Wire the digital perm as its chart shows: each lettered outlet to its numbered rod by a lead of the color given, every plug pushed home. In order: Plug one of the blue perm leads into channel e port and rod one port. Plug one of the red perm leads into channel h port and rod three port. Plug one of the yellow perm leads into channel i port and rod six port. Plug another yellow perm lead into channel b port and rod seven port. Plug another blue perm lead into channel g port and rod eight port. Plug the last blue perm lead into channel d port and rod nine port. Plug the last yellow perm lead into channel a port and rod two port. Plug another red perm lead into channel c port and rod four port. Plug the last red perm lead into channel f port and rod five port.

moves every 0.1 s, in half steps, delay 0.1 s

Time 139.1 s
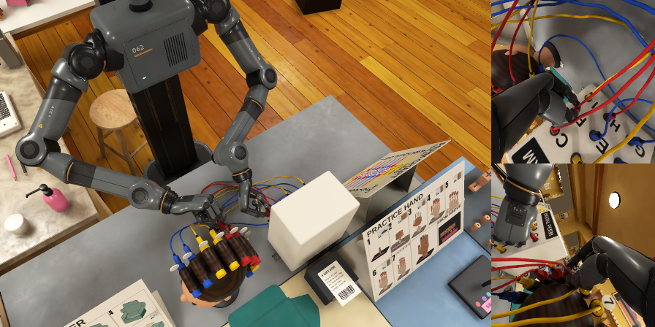C557 R477734351560564452580444524000t515536624i524558626m506545563r486543556e348711398 L513766374584545469551456574000t512462623i524442625m506455563r486458556e510733490

R504500493 L505498495
R506500492 L507500494
R506502492 L509502494
Rt503515495i499485494r500500501
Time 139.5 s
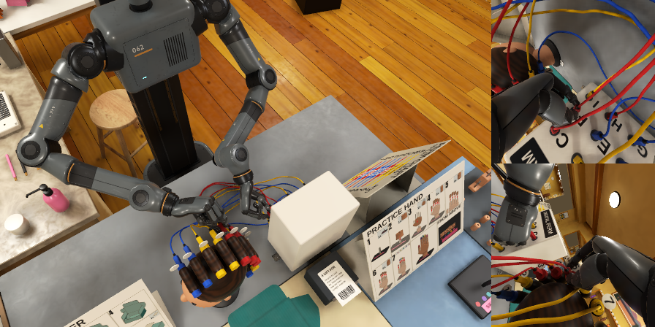C557 R478734349559564452580444524000t515536624i524558626m506545563r486543556e349711397 L513766373584545469551456574000t512462623i524443625m506455563r486458556e510732489

R503500495t503518494i498483493 L503500497
Rt504520493i499481491
Rt504522492i498479490
Rt505524491i498477489
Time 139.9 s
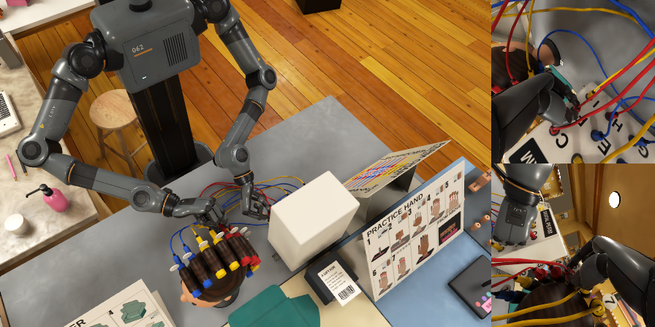C557 R478734349560564452580444524000t514536624i524557625m506545563r486543557e349710397 L513766373584545469551456574000t512462623i524443625m506455563r486458556e510732489

Rt506525490i498477489
hold
hold
R505500495 L507502494
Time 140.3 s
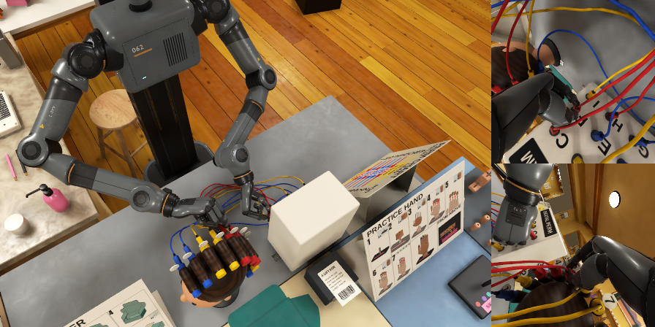C557 R478735349559564452580444524000t513537623i524557625m506545563r486543557e349711397 L513766373584545469551456574000t512462623i524443625m506455563r486458556e510732489

R506502492 L510502491
R509502487 L513502488
R512502482 L515504486
R513504480 L516506483
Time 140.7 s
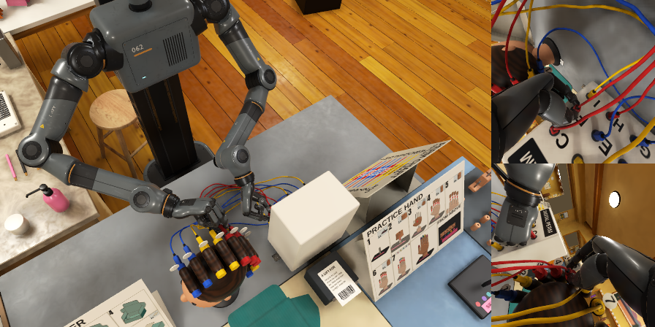C557 R479735348560564452580444524000t513537623i524557625m506545563r486543557e350710396 L514766372584545468551456574000t512462623i524443625m506455563r486458556e510732488

R513506478500500500500 L520506482
R514506476 L522506480
R514506474 L520506482
L519506485
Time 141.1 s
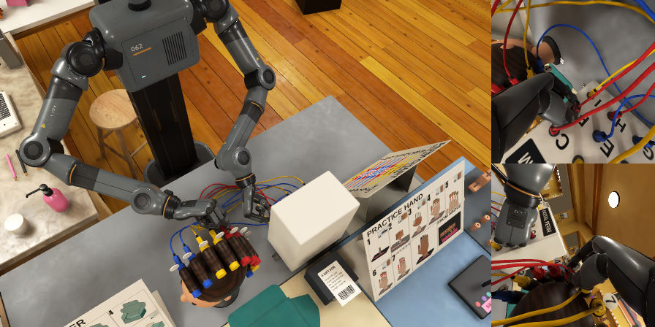C557 R480734348560564452579444524000t514536623i524557625m506545563r486543557e352710396 L515766370584545469551456574000t513462623i524443625m506455563r486458556e510731486

R511508478 L517506487
R507506486 L513504493
R502504493 L510504497
R502504493 L510504497
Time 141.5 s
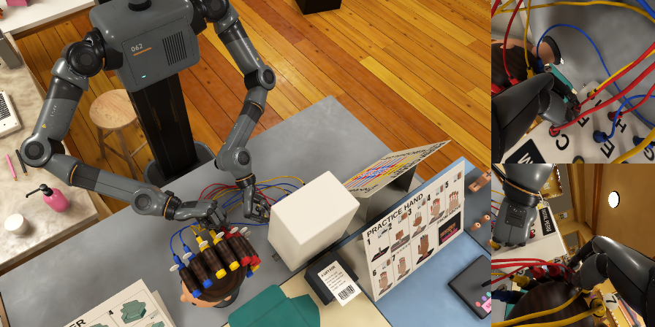C557 R480735347560564452579444524000t513537623i524557625m506545563r486543557e352711396 L515766370584545468551456574000t512462623i524443625m506455563r486458556e510731487

hold
hold
R502502499 L504502501
R499500504t506524491 L499500504t507478491
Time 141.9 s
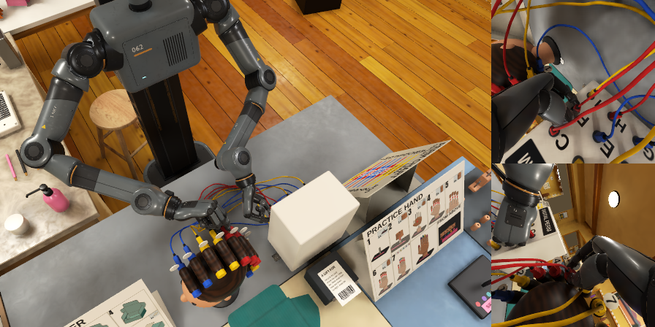C557 R480735347560564451579444524000t513537623i524557625m506545563r486543557e351711396 L515766370584545468551456574000t512462623i524443625m506455563r486458556e510732487

Rt506517494i499483492m500499503r500499502 L499500502t506485495i498517493m500501503r500500502
R499498502t505504498i500495497m500498507r500498506 Lt506497499i500505498m500502507r500502506
Rt504495500i500504499m500500508r500499507 Lt505506501i500496500m500500507r500501507
R497496505t504494501i500504500m500500509r500500506 L495498503t505507501i500495500m500501508
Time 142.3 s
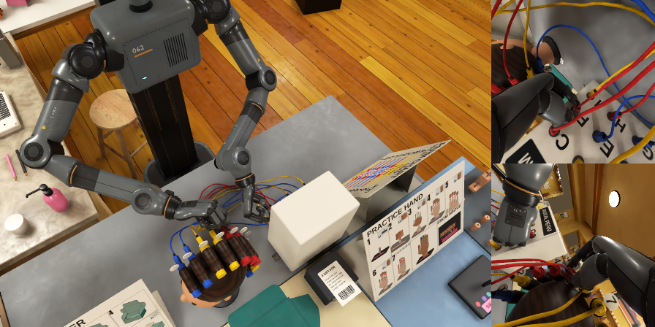C557 R480735347560564451579444524000t514535623i525559625m506544569r487541562e351711396 L515766370584545469551456574000t514465623i525441625m506456569r487459562e510732487

R487486514t503494501i500504501r500499505 L476486512t504506501m500500506r500501505
R473474522t502495501i500502501r500499503 L454470522501502502500t503504500
R460460536495496503500t501497500 L441450543507502511500t502503500
R455448547490494511500t501496500i500501500 L438432562515504519500t500502500i500499500r500500501
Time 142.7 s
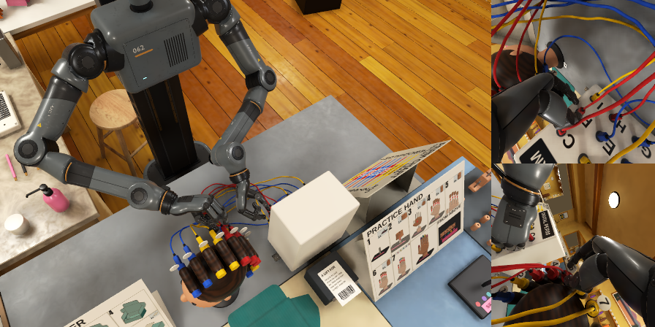C557 R475730352559564451580445525007t518529624i525562625m506544575r487540566e344706397 L506761376582548469553456572007t518471624i525437625m506456575r487460566e510733490

R459448550485488521500t500496500i501504500 L455422574522508527500t499503500i501497500
R465450547481484528500t499498500 L475422579521508532500
R457450540481486528500 L497434575500504533500
R444450538482490525500 L509450566475500531500i500499500
